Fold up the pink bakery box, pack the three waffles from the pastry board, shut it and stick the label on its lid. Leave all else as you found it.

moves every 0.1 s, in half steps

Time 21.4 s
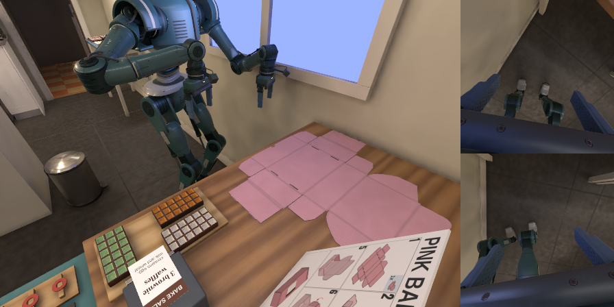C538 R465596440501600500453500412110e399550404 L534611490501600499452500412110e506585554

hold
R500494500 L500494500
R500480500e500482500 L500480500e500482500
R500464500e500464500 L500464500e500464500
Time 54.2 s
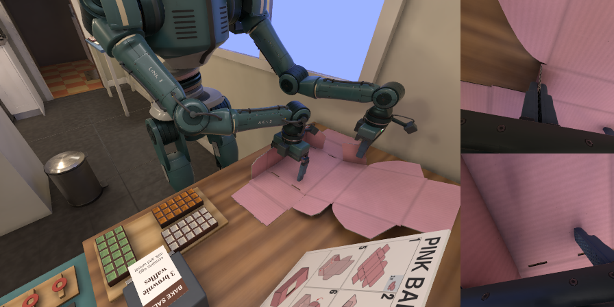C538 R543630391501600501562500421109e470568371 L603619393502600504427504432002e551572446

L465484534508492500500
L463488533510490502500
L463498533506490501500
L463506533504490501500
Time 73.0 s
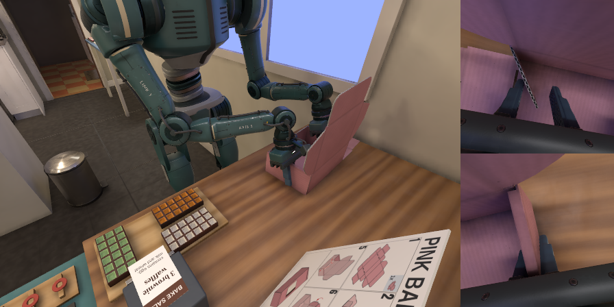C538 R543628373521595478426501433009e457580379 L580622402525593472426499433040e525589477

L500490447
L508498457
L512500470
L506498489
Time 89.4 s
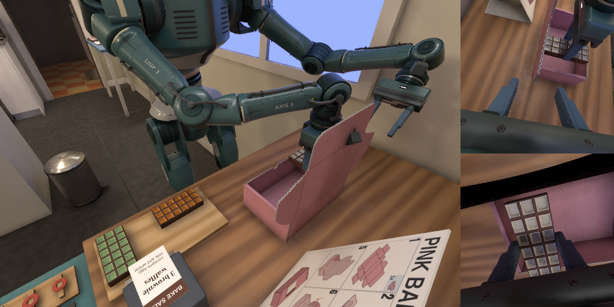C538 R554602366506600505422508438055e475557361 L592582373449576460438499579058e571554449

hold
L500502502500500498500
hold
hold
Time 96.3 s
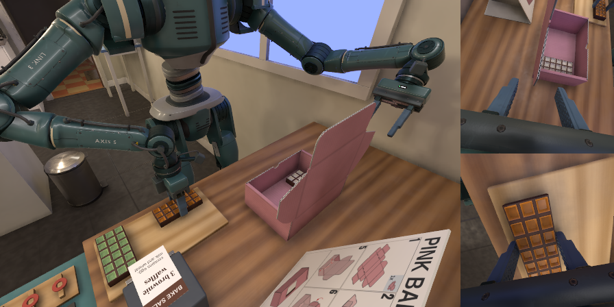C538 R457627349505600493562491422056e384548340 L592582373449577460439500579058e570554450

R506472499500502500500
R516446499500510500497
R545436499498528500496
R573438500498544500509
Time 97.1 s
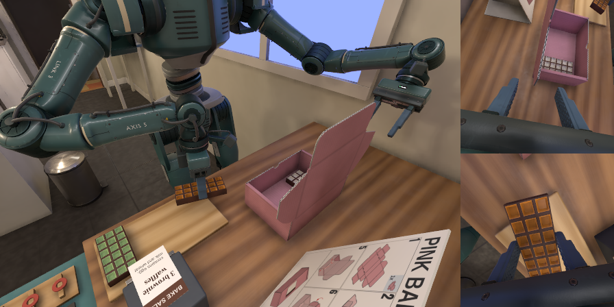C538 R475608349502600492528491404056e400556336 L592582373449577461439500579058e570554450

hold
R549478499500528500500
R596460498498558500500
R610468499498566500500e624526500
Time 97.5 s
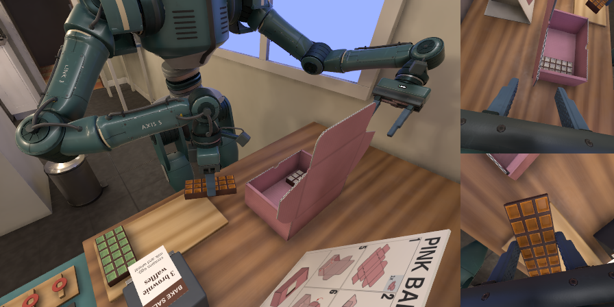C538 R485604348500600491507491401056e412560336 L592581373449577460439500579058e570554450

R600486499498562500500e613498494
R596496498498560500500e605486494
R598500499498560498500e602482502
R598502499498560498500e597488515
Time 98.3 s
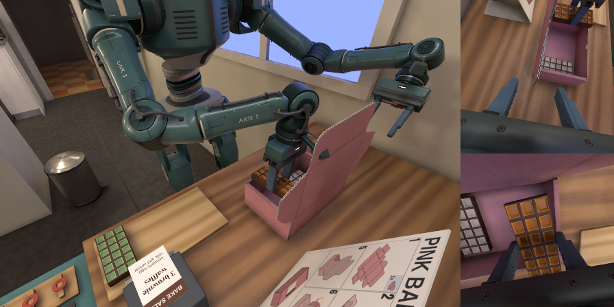C538 R528603348492600494425490434056e457557343 L592582373449577461439500579058e570555450

hold
hold
hold
hold
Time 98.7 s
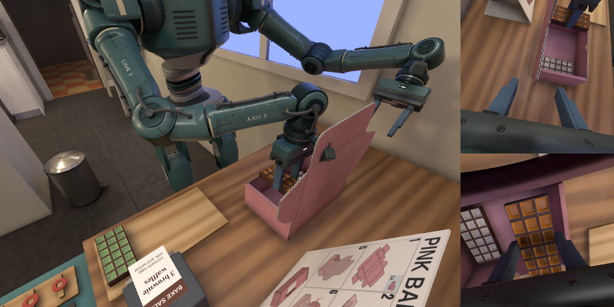C538 R530603348493600494422491438056e459556344 L592582373449577460439500579058e570555450

hold
R500500498
hold
hold
hold
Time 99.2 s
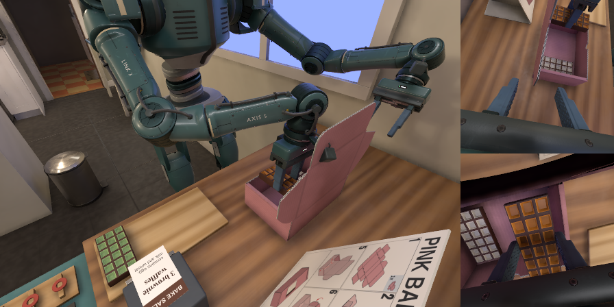C538 R530603348493600494422491438056e459556344 L592582373449577460439500579058e570555450

R502534498
R504570499
R500580498
R496570497
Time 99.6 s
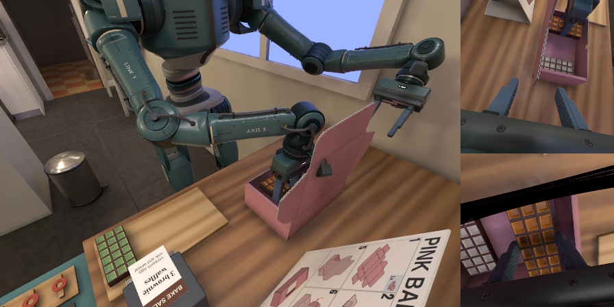C538 R531615347493600495422491438056e459560347 L592582373449577460439500579058e570555450

R493560495
R489550492
R491538492
R493530495500500500513
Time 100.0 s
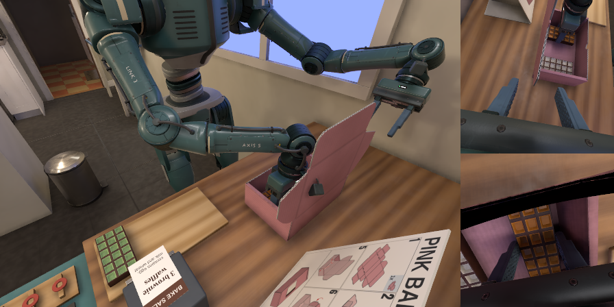C538 R529626346493600495422491438056e458563350 L592582373449577460439500579058e570555450

R496516499
R498506500
hold
R500496498
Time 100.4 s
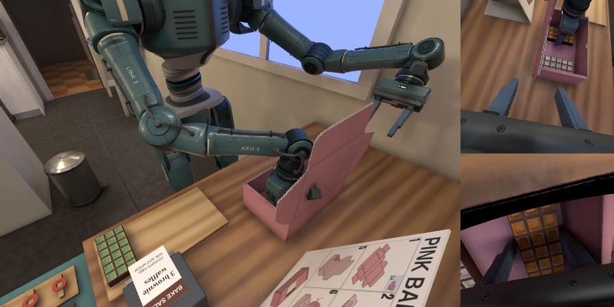C538 R529628346493600495422491438069e458564350 L592582373449577460439500579058e570555450

R502476500
R506450503
R509422506502500498500
R509408506503500496515e499472473
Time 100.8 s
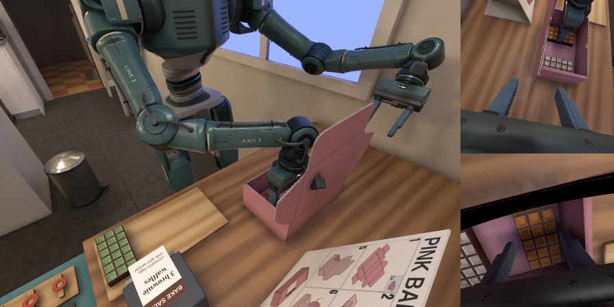C538 R530618347494600495422492438069e458561348 L592582373449577460439500579058e570555450

R493416496503500494500
R470438486505500495500
R441466470507500495500
R417488457505500495500
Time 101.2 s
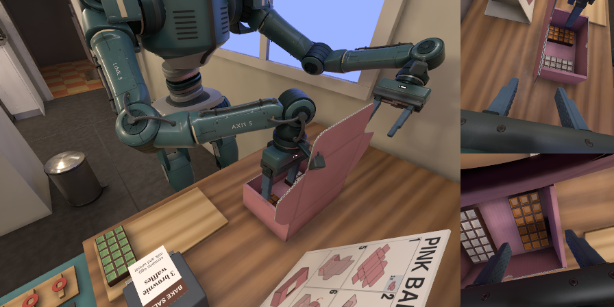C538 R523604343498600498422497438084e449559340 L592582373449577460439500579058e570555450

R406500457505500497500
R405504465
R402508469
R400510470
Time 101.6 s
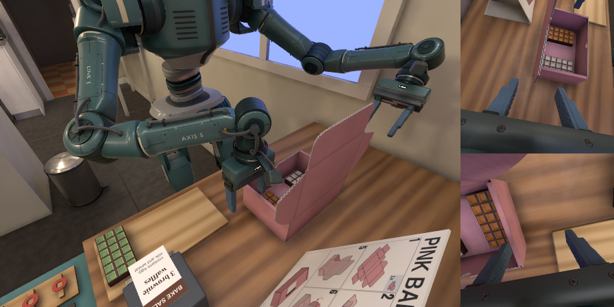C538 R505604336500600500422500438084e427560335 L592582373449577460439500579058e570555450

R399510472
R399508474500502500500
R399510474e398468498
R399510474
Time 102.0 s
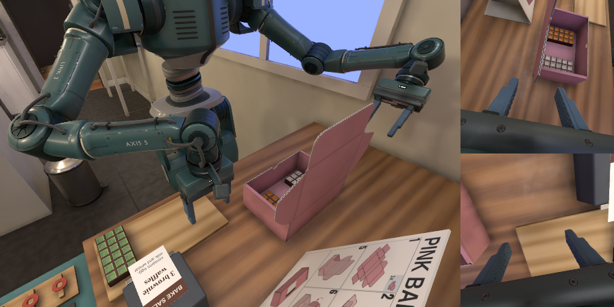C538 R480606329500600500421500438084e405555334 L592582373449577460439500579058e570555450

R399510474
R399508474
R399508474
R399508472
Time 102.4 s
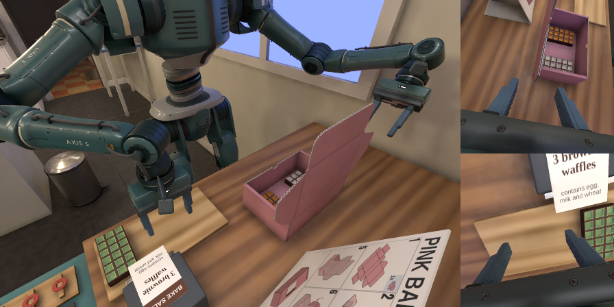C538 R458609323500600500421500438084e384544337 L592582373449577460439500579058e570555450

R399510472
R399508474
R397508474
R405506475
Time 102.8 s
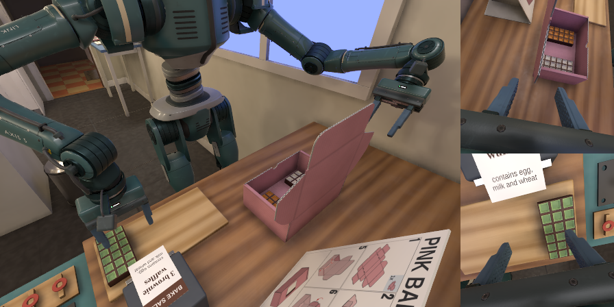C538 R436611317500600500421500438084e370526341 L592582373449577460439500579058e570555450

R442504485
R481502494
hold
hold
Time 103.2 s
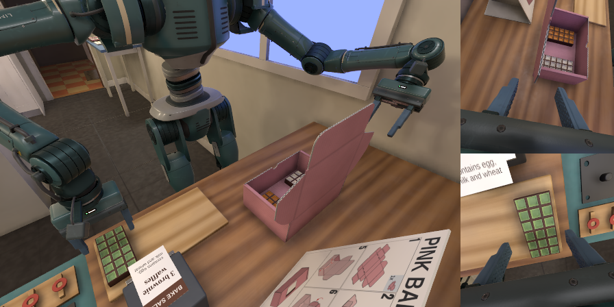C538 R428611315500600500421500438084e368520342 L592582373449577460439500579058e570555450

R496530497
R495558495
R495560495
R498546498
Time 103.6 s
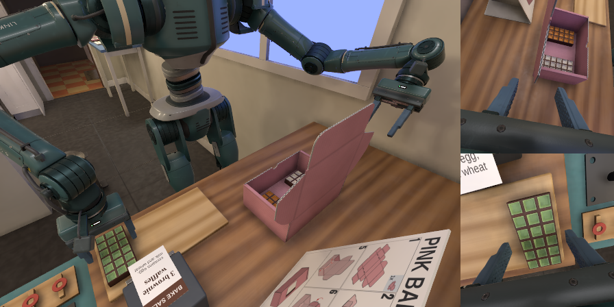C538 R428621314500600500421500439084e369527342 L592582373449577461439500579058e570555450

R500536500
R500530502
R498518500
hold
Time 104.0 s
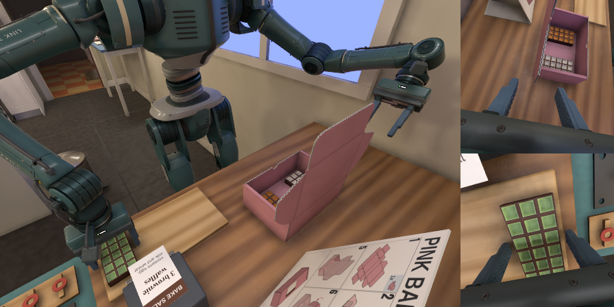C538 R428627314500600500421500439084e371531342 L592582373449577460439500579058e570555450

R500500500
R500500500500500500471
R500500500
hold
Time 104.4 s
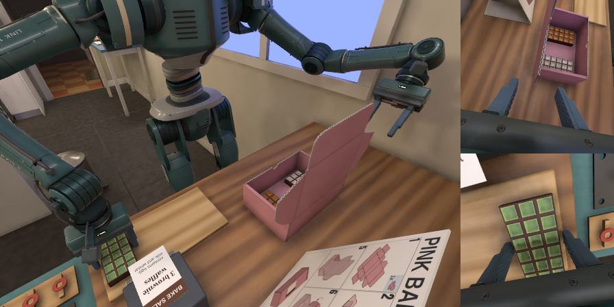C538 R428627314500600500421500439071e371531342 L592582373449577460439500579058e570554450

hold
hold
R500500500
hold
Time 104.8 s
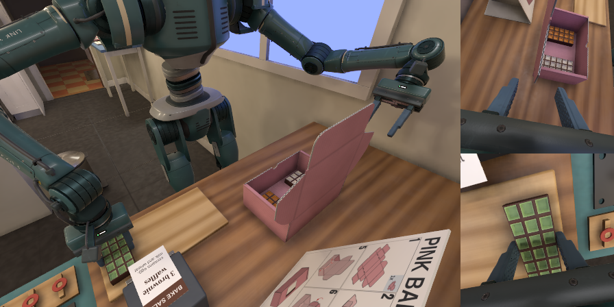C538 R428627314500600500421500439056e371531342 L592582373449577460439500579058e570554450

hold
R499474504
R500446510
R519432520
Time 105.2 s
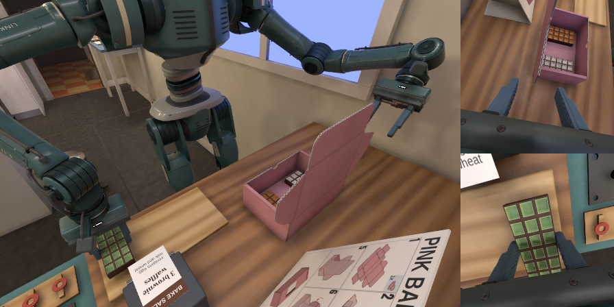C538 R428620316500600500421500439056e369526342 L592582373449577460439500579058e570555450

R539430532
R552430539
R560432538
R570450538
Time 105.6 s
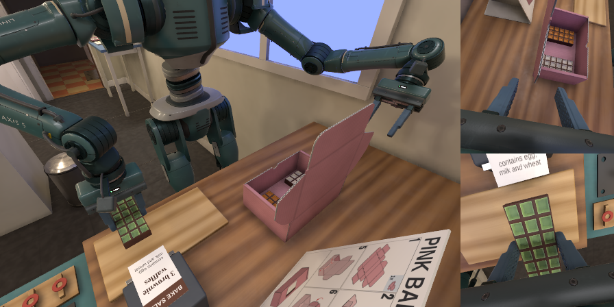C538 R439604324500600499421500438056e369524342 L592582373449577460439500579058e570555450

R579470536
R588488531e557580479
R594498529
R598502529
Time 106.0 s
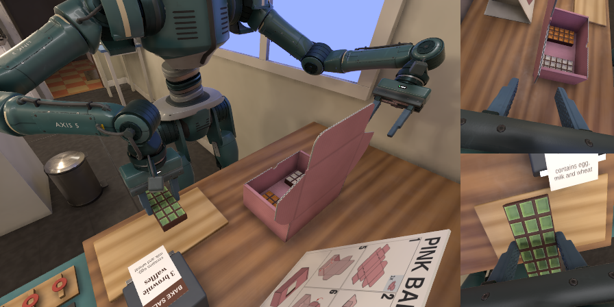C538 R459602331500600500421500438056e381541337 L592582373449577461439500579058e570555450

R598502531
R596502529
R596502529
R598502529
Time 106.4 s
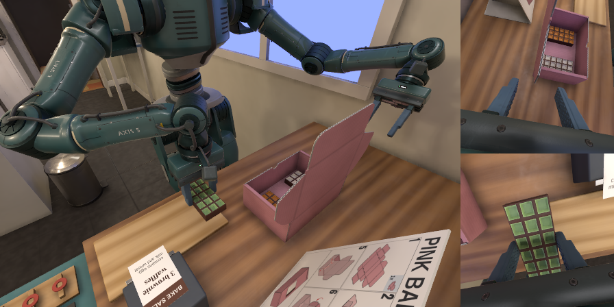C538 R480602338500600500421500438056e402555335 L592582373449577461439500579058e570555450

R598502529
R596502529
R596500529
R596500531
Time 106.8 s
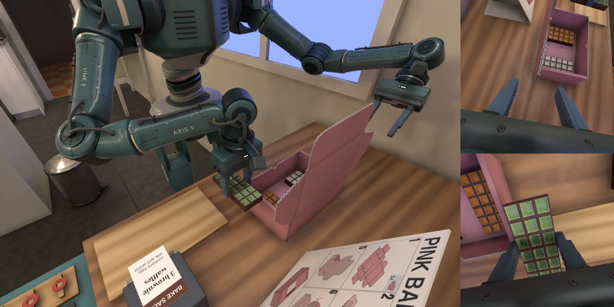C538 R502602344500600500421500438056e425561336 L592582373449577461439500579058e570555450

R596502529
R596502529
R596500529
R596500529e591482526
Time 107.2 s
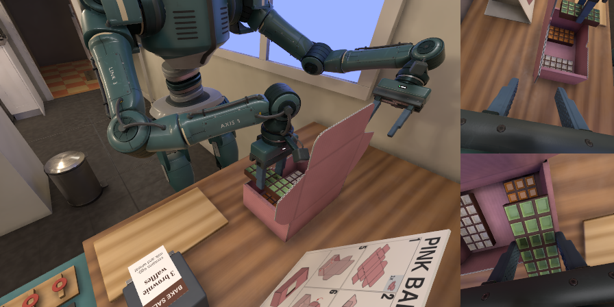C538 R523603351499600500421500438056e447562342 L592582373449577461439500579058e570555450

R596502529
R596500529
R588500528
R554500517
